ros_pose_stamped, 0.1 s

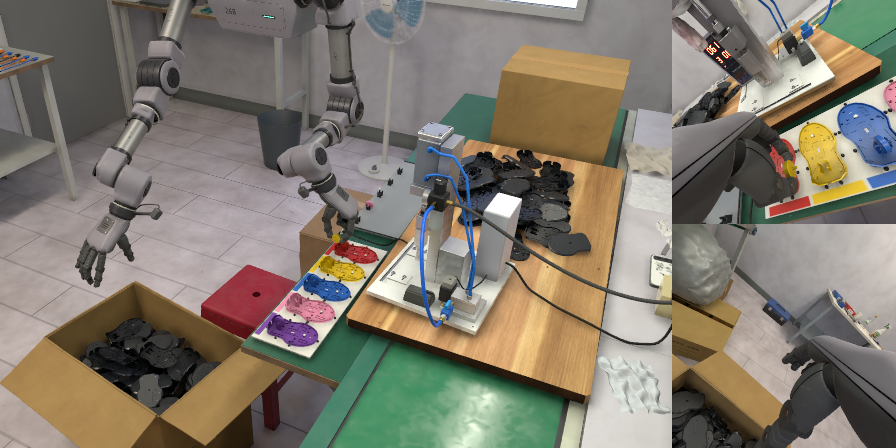R 641 -76 51, 0 -11 -99, 100 -9 0, 96, tips 15 -12 123, 26 105 124, 5 106 125, -16 106 122, -40 102 103. L 296 375 89, 0 -15 -99, 23 -96 15, 9, tips 14 -29 124, 22 -63 126, 5 -44 63, -12 -42 56, -28 -39 52. Base. Camera 1496 938 963, -76 -36 -53, -44 90 2
right_pose: {position: {x: 0.6414, y: -0.0764, z: 0.0511}, orientation: {x: 0.738, y: 0.673, z: -0.038, w: 0.038}}
right_gripper: {position: 0.0960}
right_thumb: {thumb_x: 0.0150, thumb_y: -0.0121, thumb_z: 0.1231}
right_index: {index_x: 0.0259, index_y: 0.1054, index_z: 0.1244}
right_middle: {middle_x: 0.0050, middle_y: 0.1063, middle_z: 0.1253}
right_ring: {ring_x: -0.0161, ring_y: 0.1062, ring_z: 0.1217}
right_little: {little_x: -0.0397, little_y: 0.1020, little_z: 0.1032}
left_pose: {position: {x: 0.2964, y: 0.3755, z: 0.0890}, orientation: {x: 0.991, y: 0.114, z: -0.007, w: 0.075}}
left_gripper: {position: 0.0095}
left_thumb: {thumb_x: 0.0145, thumb_y: -0.0289, thumb_z: 0.1240}
left_index: {index_x: 0.0218, index_y: -0.0626, index_z: 0.1256}
left_middle: {middle_x: 0.0050, middle_y: -0.0442, middle_z: 0.0633}
left_ring: {ring_x: -0.0117, ring_y: -0.0424, ring_z: 0.0559}
left_little: {little_x: -0.0275, little_y: -0.0391, little_z: 0.0515}
base: {forward: 0.0000, left: 0.0000, turn_left: 0.000}

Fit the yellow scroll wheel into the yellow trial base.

right_pose: {position: {x: 0.6409, y: -0.0765, z: 0.0509}, orientation: {x: 0.737, y: 0.673, z: -0.038, w: 0.037}}
left_pose: {position: {x: 0.3256, y: 0.3798, z: 0.0871}, orientation: {x: 0.990, y: 0.116, z: -0.006, w: 0.075}}
left_gripper: {position: 0.0000}
left_thumb: {thumb_x: 0.0169, thumb_y: -0.0399, thumb_z: 0.1211}
left_index: {index_x: 0.0209, index_y: -0.0510, index_z: 0.1220}
left_middle: {middle_x: 0.0050, middle_y: -0.0447, middle_z: 0.0630}
left_ring: {ring_x: -0.0116, ring_y: -0.0433, ring_z: 0.0555}
left_little: {little_x: -0.0274, little_y: -0.0396, little_z: 0.0511}
base: {forward: -0.0002, left: 0.0000, turn_left: 0.000}
